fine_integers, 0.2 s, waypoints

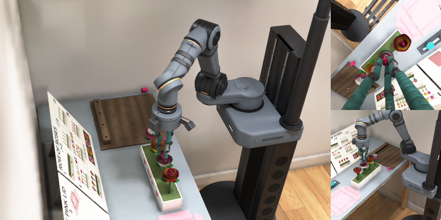R 463 215 188, 0 -1 -100, 0 100 -1, 22. Base. Camera 821 1331 1332, -23 -74 -63, -96 27 5
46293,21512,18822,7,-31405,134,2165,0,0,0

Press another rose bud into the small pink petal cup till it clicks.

46143,21681,18318,2,-31407,100,1646,-1,9,0
